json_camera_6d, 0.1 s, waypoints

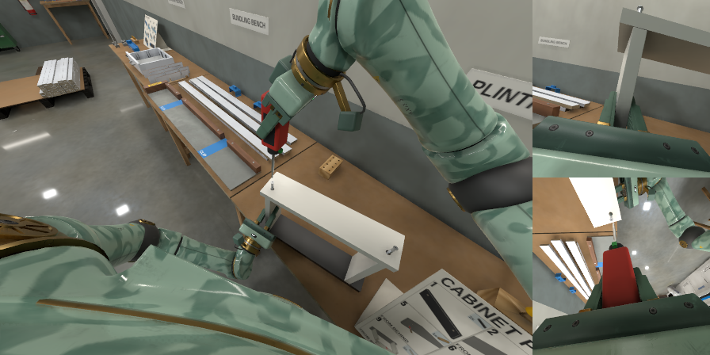R 9 -103 349, -43 31 85, -58 62 -52, 42. L 21 102 600, 51 -83 20, 83 43 -35, 18. Base. Head 21 51. Camera 675, 0 -63 -78
{"right": {"position": [0.009, -0.103, 0.349], "rotation": [0.693, 0.716, 0.085, -0.581, 0.624, -0.523], "gripper": 0.042}, "left": {"position": [0.021, 0.102, 0.600], "rotation": [-0.206, -0.345, -0.916, 0.832, 0.430, -0.349], "gripper": 0.018}, "base": [0.000, 0.000, 0.000], "head": [0.361, 0.889]}

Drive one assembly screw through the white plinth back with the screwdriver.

{"right": {"position": [0.011, -0.098, 0.361], "rotation": [0.693, 0.716, 0.085, -0.581, 0.624, -0.522], "gripper": 0.032}, "left": {"position": [0.021, 0.103, 0.600], "rotation": [-0.206, -0.346, -0.915, 0.829, 0.435, -0.351], "gripper": 0.000}, "base": [0.000, 0.000, 0.001], "head": [0.357, 0.889]}
